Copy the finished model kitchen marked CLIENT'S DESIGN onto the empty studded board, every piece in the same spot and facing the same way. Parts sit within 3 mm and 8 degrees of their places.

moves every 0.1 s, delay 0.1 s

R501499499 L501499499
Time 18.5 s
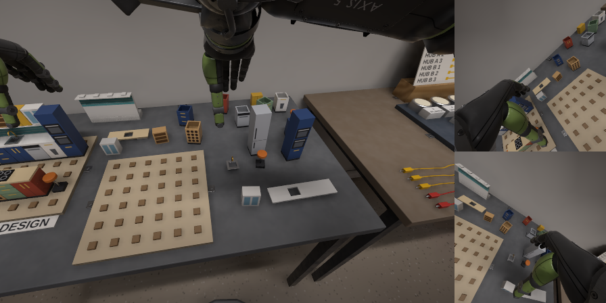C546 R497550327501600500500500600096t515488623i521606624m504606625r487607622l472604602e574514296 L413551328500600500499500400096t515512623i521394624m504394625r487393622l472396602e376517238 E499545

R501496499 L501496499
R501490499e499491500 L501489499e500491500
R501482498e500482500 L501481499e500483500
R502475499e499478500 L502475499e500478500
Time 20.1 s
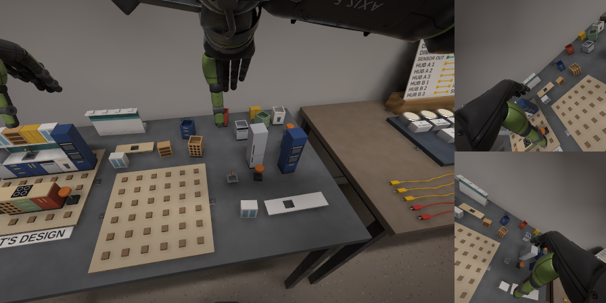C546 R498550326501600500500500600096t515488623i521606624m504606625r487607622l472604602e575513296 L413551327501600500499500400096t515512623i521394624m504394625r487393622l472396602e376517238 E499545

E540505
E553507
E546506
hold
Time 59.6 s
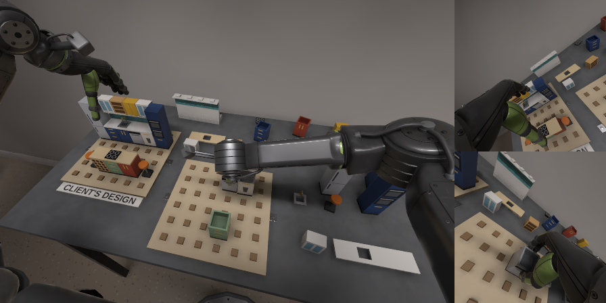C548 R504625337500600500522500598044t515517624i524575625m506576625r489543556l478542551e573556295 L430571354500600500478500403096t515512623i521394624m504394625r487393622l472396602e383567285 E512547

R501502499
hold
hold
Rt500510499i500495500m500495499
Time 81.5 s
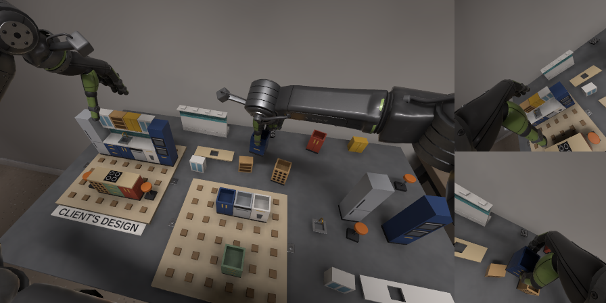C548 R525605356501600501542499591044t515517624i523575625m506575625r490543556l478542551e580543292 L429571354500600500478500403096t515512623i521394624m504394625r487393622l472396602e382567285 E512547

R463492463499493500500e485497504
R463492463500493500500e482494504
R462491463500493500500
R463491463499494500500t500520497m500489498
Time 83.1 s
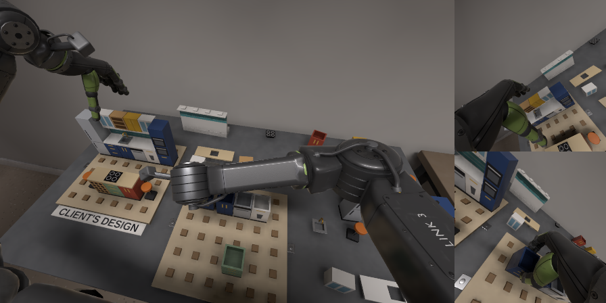C548 R486623320500600500522500598044t514516625i524575625m506575625r490543556l478542551e559567296 L430571354500600500478500403096t515512623i521394624m504394625r487393622l472396602e383567285 E512547

hold
hold
hold
R501499499500501500500
R503499499
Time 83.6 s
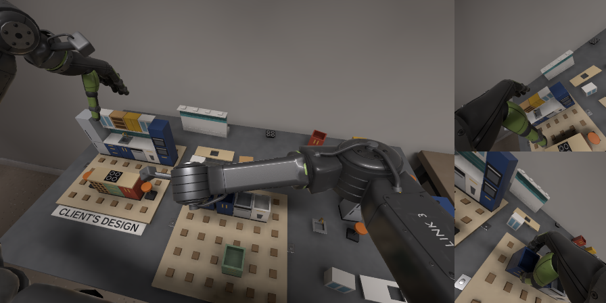C548 R487623321500600500522500597044t514516624i524574625m507575625r490543556l478542551e559567296 L430571354500600500478500403096t515512623i521394624m504394625r487393622l472396602e383567285 E512547

R504500499500501499500
R505500499500502499500
R503501499t502521496
R502503498e500509498
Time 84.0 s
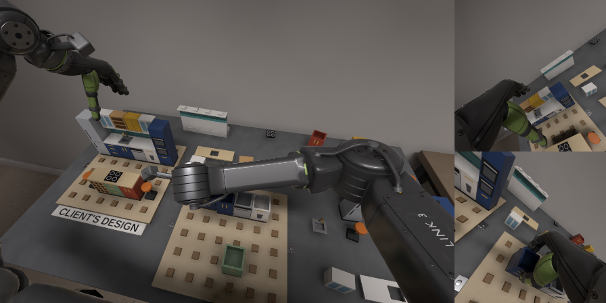C548 R488623321501600500525500597044t514516624i524574625m507575625r490543556l478542551e559567296 L430571354500600500478500403096t515512623i521394624m504394625r487393622l472396602e383567285 E512547

R501504498e500511498
R501504499e500510498
R501503499e499509498
R501503499e499507498
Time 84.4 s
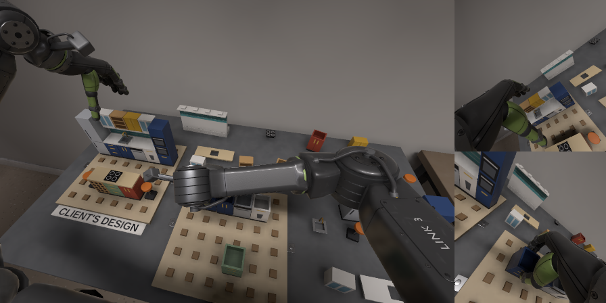C548 R488625321501600500525500597044t514516625i524574625m507575625r490543556l478542551e559571295 L430571354500600500478500403096t515512623i521394624m504394625r487393622l472396602e383567285 E512547

R501503499
hold
Rt503521496
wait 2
R501500499t501511498i499496499m500495498
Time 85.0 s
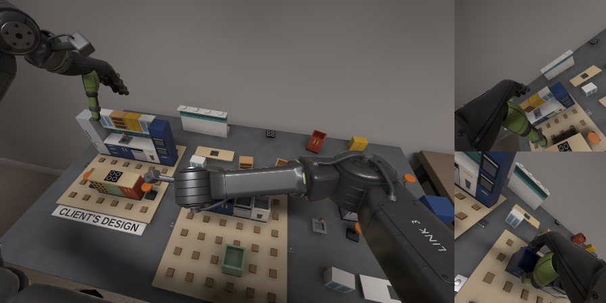C548 R488626321501600500525500597044t514515624i524574625m507575625r490543556l478542551e559573295 L430571355500600500478500403096t515512623i521394624m504394625r487393622l472396602e383567285 E512547

R501499499t499500500i499500500m500500501
Rt500498500i500502500m500502500
Rt500496500i500504500m500504500
Rt500494500i501509500m500508500r500499502l500499501
Rt501495500i500507500m500507500r500497503l500498504
Rt501498500r500499505l500499503
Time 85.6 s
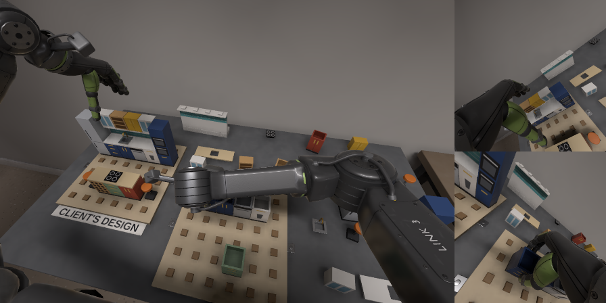C548 R488626321501600500525500597056t514510624i524581625m507581625r490542557l478541552e560573294 L430571355500600500478500403096t515512623i521394624m504394625r487393622l472396602e383567285 E512547

R501497499t501497500i500505500m500505500r500499503l501499505
R502487500t500485500i500516500m500516500r500500502
R505476502t500485500i500517500m500517500r500501504l501499504
R517473509500501500500t500487500r500501504
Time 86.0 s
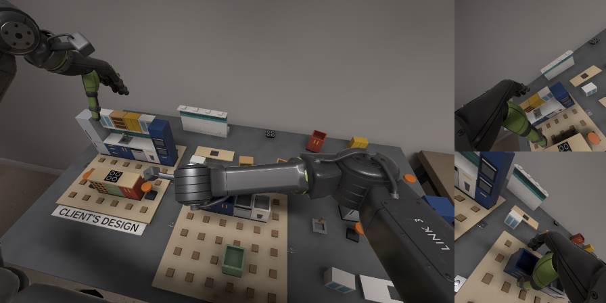C548 R489623321501600500525500597079t515500625i524594626m507593626r490541561l479539557e560572295 L430571354500600500478500403096t515512623i521394624m504394625r487393622l472396602e383567285 E512547

R531476517500502500500r500500502l500500502e527475502
R540484523500503501500t500498500i500501500r500499501e534477499
R543491526500503501500r500499501
R544496526500503500500
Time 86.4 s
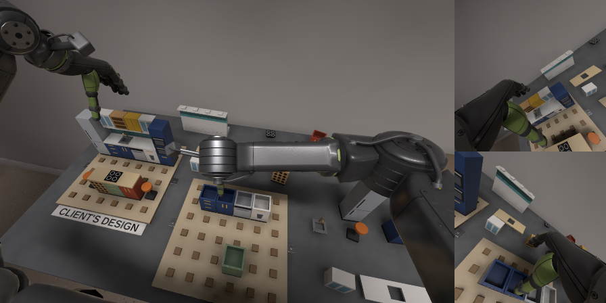C548 R502615330501600500528500596095t515492624i524601625m507601625r490541564l479539559e571563295 L430571355500600500478500403096t515512623i521394624m504394625r487393622l472396602e383567285 E512547

R544499526500504500500r500499501
R544501526500505500500
R545502527500505500500r500500501
R545502526501505500500
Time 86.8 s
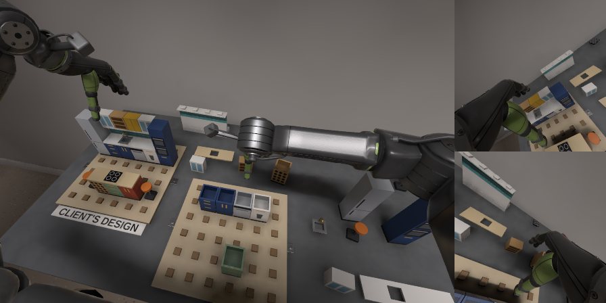C548 R522615341501600499534501594095t515492624i524602625m507601625r490540566l479539559e585561291 L430571354500600500478500403096t515512623i521394624m504394625r487393622l472396602e383567285 E512547

R545502526501505500500
R545502526500505500500
R544502526500505500500
R544502526501505500500
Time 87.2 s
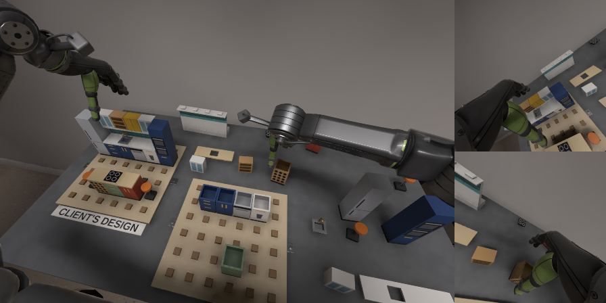C548 R541616354500600499541501591095t515492624i524602625m507601625r490540566l479539560e594560286 L429571354500600500478500403096t515512623i521394624m504394625r487393622l472396602e382567285 E512547

R544502526501505500500
R544502526501505501500
R544502526501505501500
R545502526501504500500
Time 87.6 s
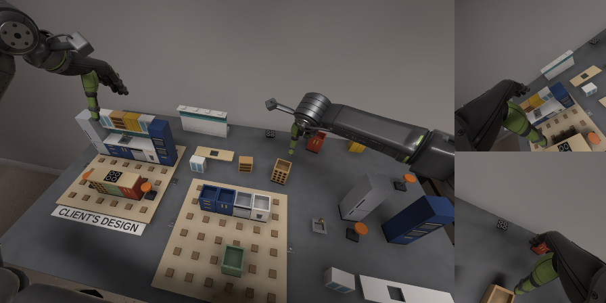C548 R561618366500600499548501588095t515492624i524602625m507601625r490540566l479539560e598560284 L429571354500600500478500403096t515512623i521394624m504394625r487393622l472396602e382567285 E512547

R544502526501504500500
R543502525501504500500
R541502524501503500500
R532501519501502499500
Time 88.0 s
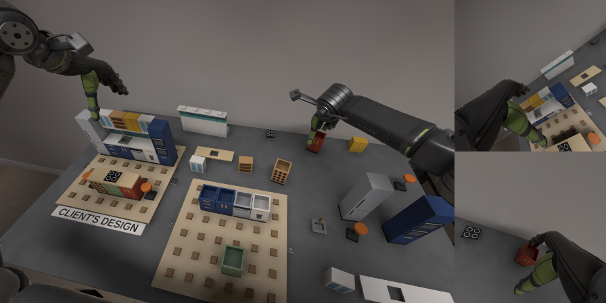C548 R580619378499600499553501585095t515492624i524602625m507601625r490540566l479539560e597561284 L429571354500600500478500403096t515512623i521394624m504394625r487393622l472396602e382567284 E512547

R523500513
R511499506
hold
hold
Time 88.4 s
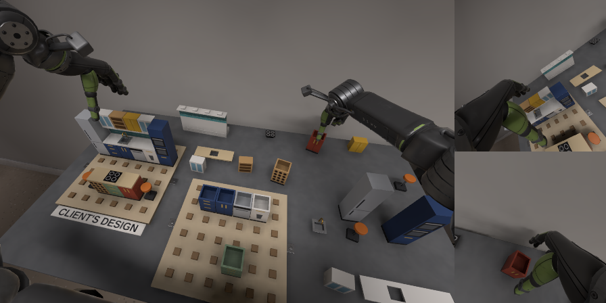C548 R588620383500600500554500584095t515492624i524602625m507601625r490540566l479539560e593562286 L429571354500600500478500403096t515512623i521394624m504394625r487393622l472396602e382566284 E512547

R501499498
R501500498t500506500i500494500m500494500
R500507499t500512500i500488500m500488500
R499515499500499500500t500511500i500489500m500488500
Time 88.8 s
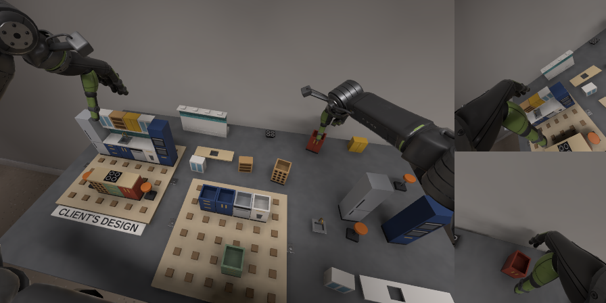C548 R588620383500600500554500584087t515496625i524597626m507598625r490540566l479539560e593562286 L429571354500600500478500403096t515512623i521394624m504394625r487393622l472396602e382567284 E512547

R499518499t500510500i500490500m500488500
R500516499t500511500i500489500m500488500
R501511498t500512500i500489500m500488500
R501507498t500510500i500489500m500488500
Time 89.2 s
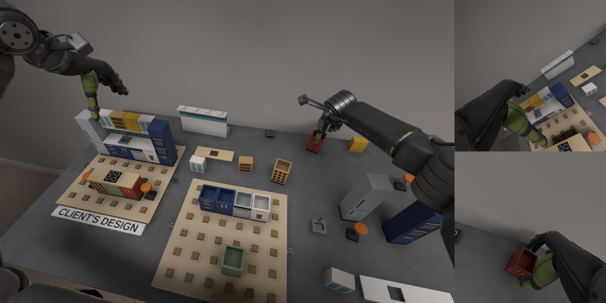C548 R588628383500600500553500585057t515510625i524583626m507582625r490540566l479539560e591565287 L429571354500600500478500403096t515512623i521394624m504394625r487393622l472396602e382566284 E512547

Rt500509500i500495500m500495500
Rt500498500i500494500m499500500
Rt500505499i500497499m499496499r500500499
Rt501513498i499494499m500492498r500500497l500500497
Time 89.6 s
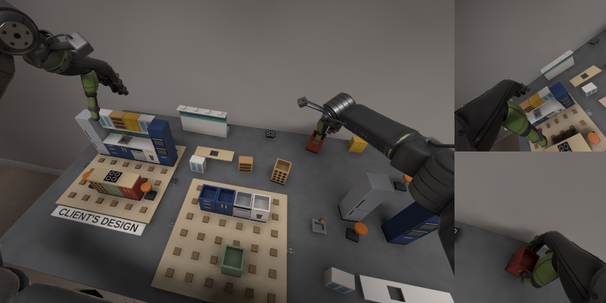C548 R588629383500600500553500585047t515514625i524576626m506576626r490540566l479539560e591566287 L429571354500600500478500403096t515512623i521394624m504394625r487393622l472396602e382567284 E512547

Rt502521496i499492498m500490497l501500497
Rr500500497
R500497498t501521496i499489498m500488497r500500497l501501498
R500487498l500500498
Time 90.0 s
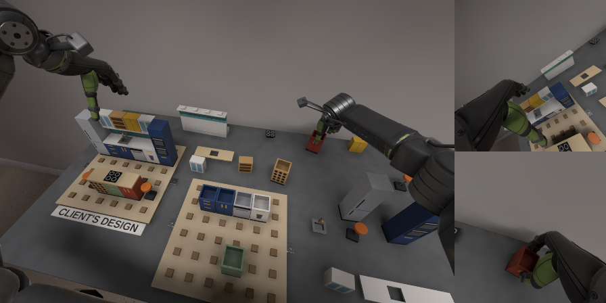C548 R588629383500600500553500585044t515516624i524575625m506575625r490540563l479539557e591566287 L429571354500600500478500403096t515512623i521394624m504394625r487393622l472396602e382566284 E512547

R499474496r500500497l500500498
R493464489r500500497l500500498
R486461480500499500500
R479466471500497500500r500501497l500501498
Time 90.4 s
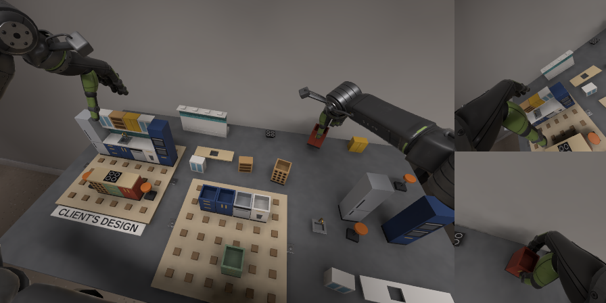C548 R585618380500600500553500585044t515516624i524574625m507574625r490540559l479540554e595561285 L429571354500600500478500403096t515512623i521394624m504394625r487393622l472396602e382566284 E512547

R474474465499496500500
R471483461499496500500e517494488
R469489460499495501500r499501499l500501499e515500488
R468493459499495501500e512499490
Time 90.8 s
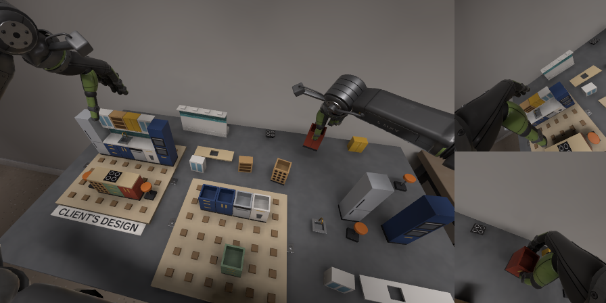C548 R573608365501600500548499588044t515516624i524574625m507574625r491541557l479541552e605555279 L429571354500600500478500403096t515512623i521394624m504394625r487393622l472396602e382566284 E512547

R468495459499495500500
R468496459499494500500r500501499l500500499
R469496458499493500500
R468496458499493501500
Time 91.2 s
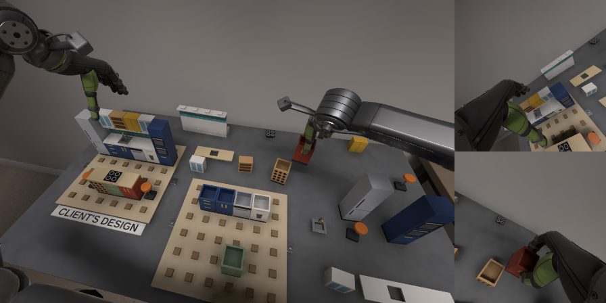C548 R559606348501600500541499591044t515516624i524574625m507574625r490542556l478542551e609555275 L429571354500600500478500403096t515512623i521394624m504394625r487393622l472396602e382566285 E512547

R468497459499494501500
R468496459499494500500
R468496459499494500500
R468496459500495500500
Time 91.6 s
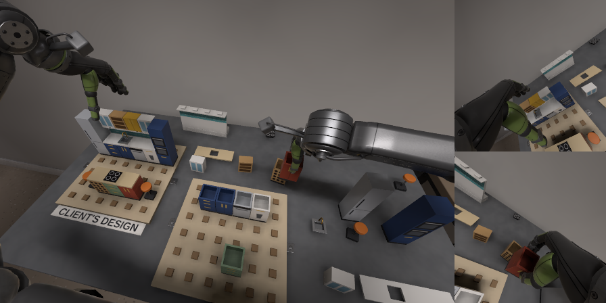C548 R545604330500600500532500595044t515516624i524574625m507574625r490542556l478541551e609554275 L429571355500600500478500403096t515512623i521394624m504394625r487393622l472396602e382567285 E512547

R468496458500495500500
R469496459499495500500
R471497462499496500500
R477497470499497501500e480493513
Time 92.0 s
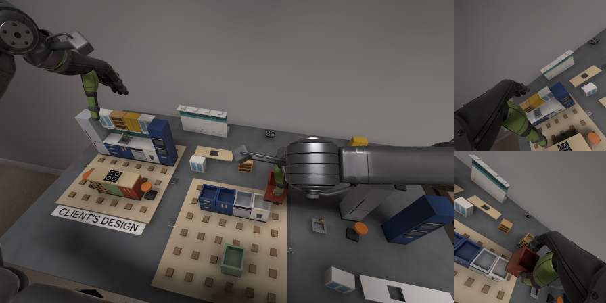C548 R531603313500600500525500597044t515516624i524574625m507574625r490542556l478541551e603554281 L429571355500600500478500403096t515512623i521394624m504394625r487393622l472396602e382567285 E512547

R483497479e485486510
R492498488e489491506
Re496497502
hold
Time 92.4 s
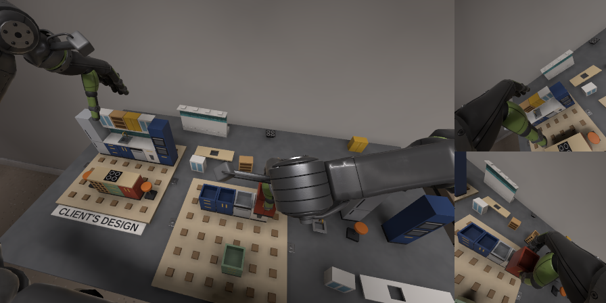C548 R525602305500600500523500597044t515516624i524574625m507574625r490542556l478541551e597551285 L430571355500600500478500403096t515512623i521394624m504394625r487393622l472396602e383567285 E512547

hold
B499500500
B491500500
B476500500
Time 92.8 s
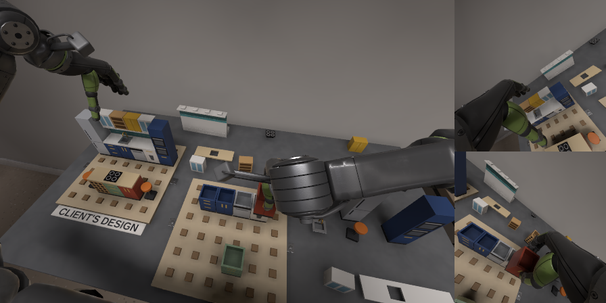C548 R525602305500600499523501597044t515516624i524574625m507574625r490542556l478541551e597550285 L429571354500600499478500403096t515512623i521394624m504394625r487393622l472396602e382567285 E512547

B461500500
B452500500
B449500500
B454500500
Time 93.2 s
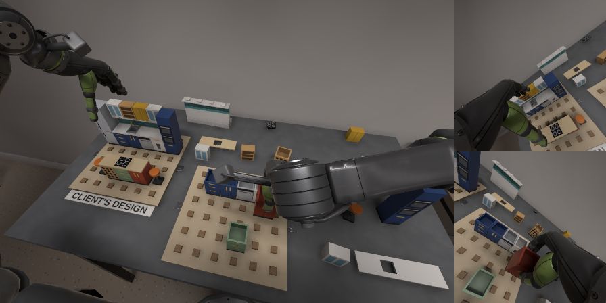C548 R524602304500600500523500597044t515516624i524574625m507574625r490542556l478541551e597550288 L429571353500600500478500403096t515512623i521394624m504394625r487393622l472396602e382566286 E512547

R502501504500500500500t502521496m499488497r500501500 B466500499
R503502507 B482500499
hold
hold
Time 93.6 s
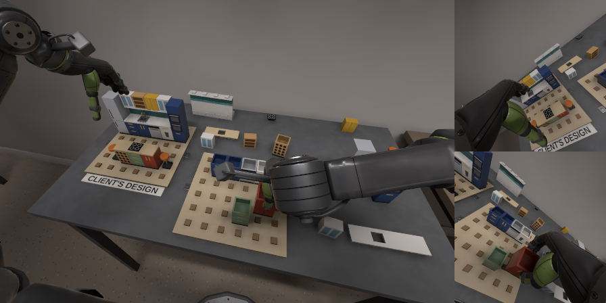C548 R525602307500600501523499597044t516516624i524574625m506574626r490543556l478541551e597550288 L430571356500600500478500403096t515512623i521394624m504394625r487393622l472396602e383567288 E512547

hold
hold
hold
hold
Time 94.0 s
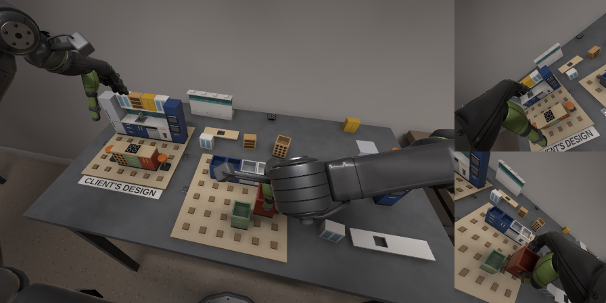C548 R525602305500600500523500597044t516516624i524574625m506574626r490543556l478541551e596550284 L429571354500600499478499403096t515512623i521394624m504394625r487393622l472396602e382567284 E512547

hold
hold
hold
R501501499
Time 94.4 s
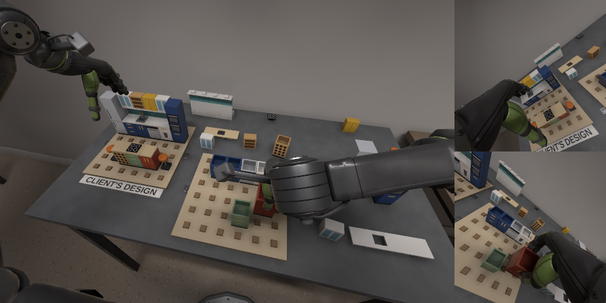C548 R525602306500600500523500597044t516516624i524574625m506574626r490543556l478541551e597550285 L430571355500600500478500403096t515512623i521394624m504394625r487393622l472396602e383567285 E512547

R500509497
R500520496
R500532497
R501537498
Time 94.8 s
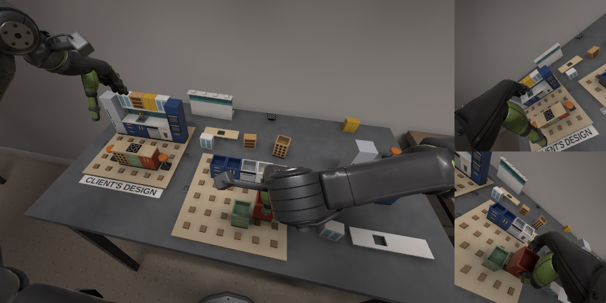C548 R525609305500600500523500597044t516516624i524574625m506574626r490543556l478541551e596553286 L429571355500600500478500403096t515512623i521394624m504394625r487393622l472396602e382567285 E512547

R501532498
R500523498
R500511498
hold
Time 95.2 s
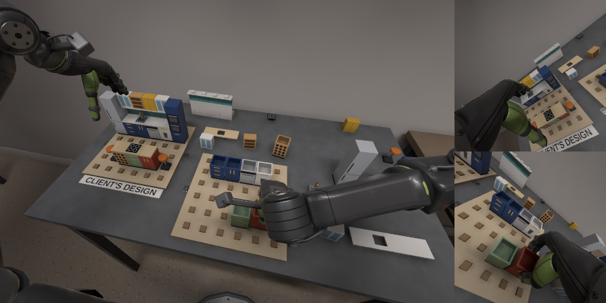C548 R524622305500600500523500597044t516516624i524574625m506574626r490543556l478541551e595561285 L429571355500600500478500403096t515512623i521394624m504394625r487393622l472396602e382567285 E512547

Rt500521496
R501499499
hold
R500500500499499500500
R498501501499498499500
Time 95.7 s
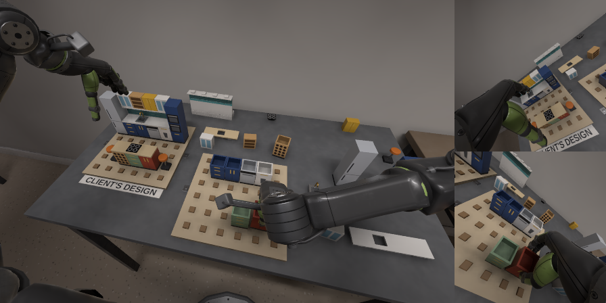C548 R524622305500600500523500597044t515516624i524574625m506574626r490543556l478541551e595562285 L429571355500600500478500403096t515512623i521394624m504394625r487393622l472396602e382567285 E512547

R498501501500497499500
R498502500500497499500
R499503500
R500503499
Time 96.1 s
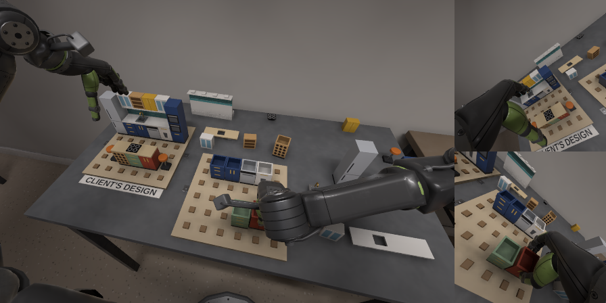C548 R523623305501600499519501598044t515516624i524574625m506574626r490543556l478541551e595562286 L430571355500600500478500403096t515512623i521394624m504394625r487393622l472396602e382567285 E512547

R501503499
R501504499
R501504499
R501504498
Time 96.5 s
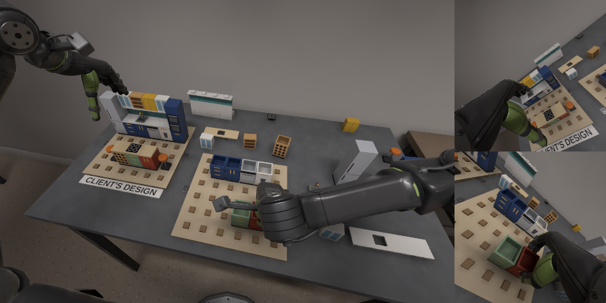C548 R523625306501600499519501598044t515516624i524574625m506574626r490543556l478541551e594563286 L430571355500600500478500403096t515512623i521394624m504394625r487393622l472396602e382567285 E512547

hold
hold
R501499499
hold
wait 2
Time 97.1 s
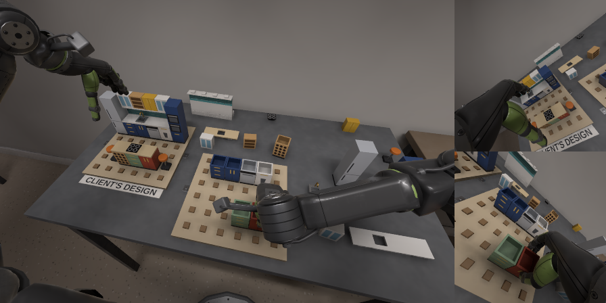C548 R523626306501600499519501598044t515516624i524574625m506574626r490543556l478541551e594563286 L430571355500600500478500403096t515512623i521394624m504394625r487393622l472396602e383567285 E512547

hold
Ri500491499m500488496
Rt500512498i500495499m500493498
R501498498t500501500i500499500m500499500
Rt500498500i499502500m500502500
Rt500496500i499504500m500504500
Rt500494500i500508500m500509500r500499502l500499501
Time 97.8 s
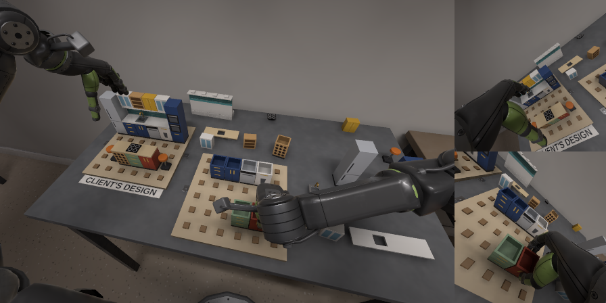C548 R523626305501600499519501598048t515514625i524576625m506576626r490543556l478541551e594563286 L430571355500600500478500403096t515512623i521394624m504394625r487393622l472396602e382567285 E512547

Rr500497503l500499504
Rt500498500m500505500r500497505l500499503
R501493499t500493500i500509500m500509500r500499506l501499505
R502482499t500493500i500509500r500500505
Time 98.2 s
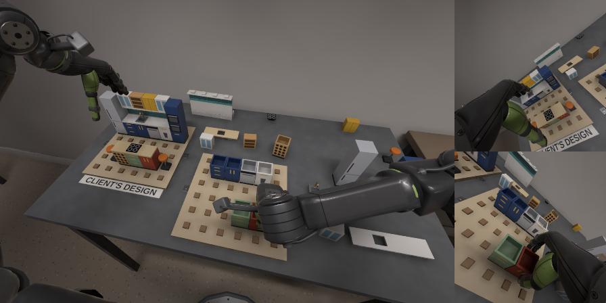C548 R523626305501600499519501598060t515509625i524583625m506584626r490540560l478540554e594563286 L429571355500600500478500403096t515512623i521394624m504394625r487393622l472396602e382567285 E512547

R508472500r500499503l500500503
R521468502r500500502l500500502
R534473504r500500502
R545486506l501500501
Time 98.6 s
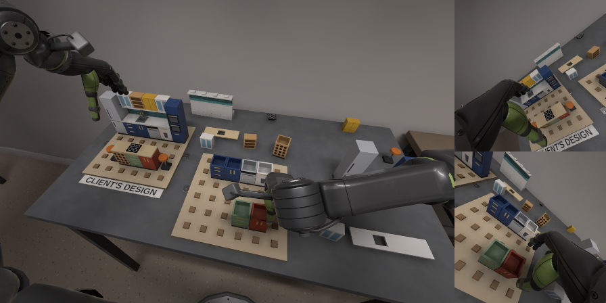C548 R530614306501600499519501598075t515502625i524592625m506591626r490540565l478540558e600556283 L430571355500600500478500403096t515512623i521394624m504394625r487393622l472396602e383567285 E512547

R551498506501500501500l501500501
R552507504
R551512501
R551514499
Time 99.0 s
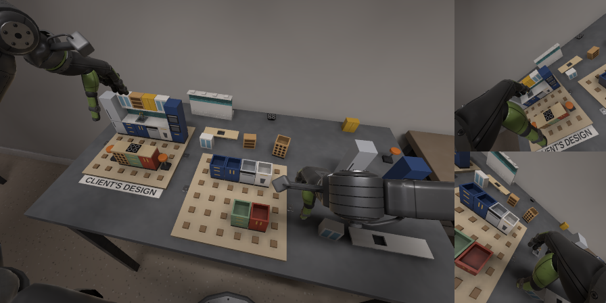C548 R551614309500600499519500598075t515502625i524592625m506591626r490540566l479540559e618553265 L429571355500600500478500403096t515512623i521394624m504394625r487393622l472396602e382567285 E512547

R551514496501501500500
R551514493
R550515489
R549515486
